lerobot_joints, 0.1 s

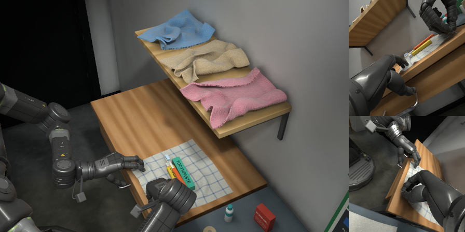R joints 45 54 -28 101 98 -86 -57, 446 -253 806, 0 6 -100, 3 100 6, 0, tips 17 40 125, 24 52 125, 8 49 127, -10 43 56, -22 42 51. L joints 49 9 -90 112 -37 -95 81, 434 -79 765, 63 -6 -77, -77 8 -64, 72, tips 15 -4 124, 24 -90 126, 6 -90 126, -10 -40 67, -21 -39 60. Torso joints 191. Base. Camera 207 -861 1771, 32 66 -68, 89 -45 -1
{"right_j1.pos": 45.4, "right_j2.pos": 53.7, "right_j3.pos": -28.3, "right_j4.pos": 101.0, "right_j5.pos": 97.9, "right_j6.pos": -86.5, "right_j7.pos": -56.9, "right_grip.pos": 0, "right_thumb_x.pos": 17.0, "right_thumb_y.pos": 40.2, "right_thumb_z.pos": 124.8, "right_index_x.pos": 24.1, "right_index_y.pos": 52.4, "right_index_z.pos": 124.8, "right_middle_x.pos": 7.5, "right_middle_y.pos": 49.2, "right_middle_z.pos": 126.5, "right_ring_x.pos": -10.5, "right_ring_y.pos": 43.0, "right_ring_z.pos": 55.9, "right_little_x.pos": -21.8, "right_little_y.pos": 41.6, "right_little_z.pos": 51.1, "left_j1.pos": 48.7, "left_j2.pos": 9.5, "left_j3.pos": -90.2, "left_j4.pos": 112.4, "left_j5.pos": -36.6, "left_j6.pos": -94.9, "left_j7.pos": 81.0, "left_grip.pos": 75, "left_thumb_x.pos": 15.0, "left_thumb_y.pos": -3.8, "left_thumb_z.pos": 124.4, "left_index_x.pos": 23.8, "left_index_y.pos": -90.3, "left_index_z.pos": 125.6, "left_middle_x.pos": 6.1, "left_middle_y.pos": -90.4, "left_middle_z.pos": 125.7, "left_ring_x.pos": -10.0, "left_ring_y.pos": -40.3, "left_ring_z.pos": 66.5, "left_little_x.pos": -21.4, "left_little_y.pos": -38.9, "left_little_z.pos": 60.0, "t1.pos": 190.8, "forward.pos": 0.0, "left.pos": 0.0, "turn_left.pos": 0.0}

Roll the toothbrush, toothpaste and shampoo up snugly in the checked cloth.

{"right_j1.pos": 44.7, "right_j2.pos": 54.2, "right_j3.pos": -28.0, "right_j4.pos": 102.0, "right_j5.pos": 98.1, "right_j6.pos": -86.1, "right_j7.pos": -56.6, "right_grip.pos": 0, "right_thumb_x.pos": 17.6, "right_thumb_y.pos": 62.8, "right_thumb_z.pos": 115.1, "right_index_x.pos": 21.8, "right_index_y.pos": 43.7, "right_index_z.pos": 121.5, "right_middle_x.pos": 4.6, "right_middle_y.pos": 36.4, "right_middle_z.pos": 119.3, "right_ring_x.pos": -10.7, "right_ring_y.pos": 43.4, "right_ring_z.pos": 55.6, "right_little_x.pos": -21.1, "right_little_y.pos": 40.8, "right_little_z.pos": 52.0, "left_j1.pos": 48.4, "left_j2.pos": 9.4, "left_j3.pos": -90.4, "left_j4.pos": 112.7, "left_j5.pos": -36.7, "left_j6.pos": -95.2, "left_j7.pos": 80.9, "left_grip.pos": 71, "left_thumb_x.pos": 14.8, "left_thumb_y.pos": -4.2, "left_thumb_z.pos": 123.7, "left_index_x.pos": 23.7, "left_index_y.pos": -86.5, "left_index_z.pos": 125.6, "left_middle_x.pos": 6.1, "left_middle_y.pos": -87.6, "left_middle_z.pos": 125.7, "left_ring_x.pos": -10.0, "left_ring_y.pos": -40.2, "left_ring_z.pos": 66.6, "left_little_x.pos": -21.1, "left_little_y.pos": -39.0, "left_little_z.pos": 60.1, "t1.pos": 190.7, "forward.pos": -0.1, "left.pos": 0.0, "turn_left.pos": 0.0}
